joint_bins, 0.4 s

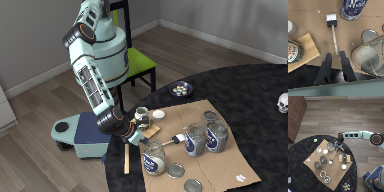R joints 96 85 41 48 -4 59 69, 280 -684 45, 60 16 -78, 39 -91 12, 21. Torso joints 166. Camera 279 -1397 861, -1 78 -62, 100 -2 -5

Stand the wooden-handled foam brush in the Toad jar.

120 139 126 119 129 124 126 66 128
